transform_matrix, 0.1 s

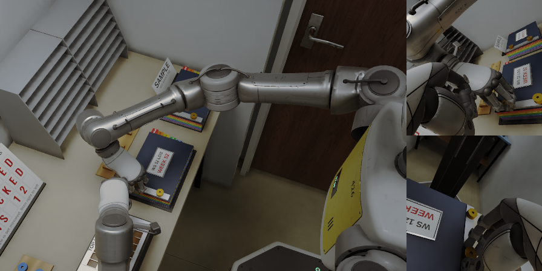R 637 -10 66, 0 0 -100, -95 32 0, 12, tips 16 37 133, 26 65 135, 6 64 134, -10 44 68. L 618 90 160, 13 -23 -96, -49 83 -27, 0, tips 25 -68 93, 24 -58 110, 6 -43 69, -11 -41 63. Base. Camera 346 483 1128, 12 -56 -82, -95 -31 8
right matrix: -0.320 -0.948 0.003 0.637 -0.948 0.319 -0.002 -0.010 0.001 -0.004 -1.000 0.066; gripper: 0.012; thumb: 0.016 0.037 0.133; index: 0.026 0.065 0.135; middle: 0.006 0.064 0.134; ring: -0.010 0.044 0.068
left matrix: -0.864 -0.487 0.132 0.618 -0.504 0.832 -0.234 0.090 0.004 -0.268 -0.963 0.160; gripper: 0.000; thumb: 0.025 -0.068 0.093; index: 0.024 -0.058 0.110; middle: 0.006 -0.043 0.069; ring: -0.011 -0.041 0.063
base: 0.000 0.000 0.000

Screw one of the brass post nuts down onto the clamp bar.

right matrix: -0.563 -0.826 0.001 0.636 -0.826 0.563 -0.004 -0.010 0.003 -0.003 -1.000 0.067; gripper: 0.000; thumb: 0.018 0.060 0.124; index: 0.023 0.053 0.131; middle: 0.006 0.054 0.129; ring: -0.010 0.044 0.066
left matrix: -0.864 -0.487 0.132 0.618 -0.504 0.832 -0.233 0.090 0.004 -0.268 -0.963 0.161; thumb: 0.024 -0.066 0.101; index: 0.023 -0.050 0.075
